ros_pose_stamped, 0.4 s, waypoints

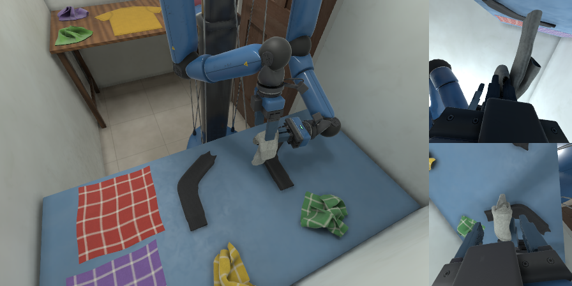R 387 -61 959, 20 -1 -98, -97 16 -20, 70. L 389 -30 905, -16 -99 0, 99 -16 -4, 9. Base. Camera 718 -380 1444, -55 25 -79, 39 92 2
right_pose: {position: {x: 0.3867, y: -0.0606, z: 0.9591}, orientation: {x: -0.645, y: 0.757, z: -0.071, w: 0.075}}
right_gripper: {position: 0.0703}
left_pose: {position: {x: 0.3891, y: -0.0304, z: 0.9053}, orientation: {x: 0.532, y: 0.468, z: -0.547, w: 0.447}}
left_gripper: {position: 0.0089}
base: {forward: 0.0000, left: 0.0000, turn_left: 0.000}

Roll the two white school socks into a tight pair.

right_pose: {position: {x: 0.3917, y: -0.0605, z: 0.9386}, orientation: {x: -0.646, y: 0.758, z: -0.071, w: 0.066}}
right_gripper: {position: 0.0673}
left_pose: {position: {x: 0.3902, y: -0.0303, z: 0.9050}, orientation: {x: 0.532, y: 0.464, z: -0.546, w: 0.451}}
left_gripper: {position: 0.0048}
base: {forward: 0.0000, left: -0.0001, turn_left: -0.001}
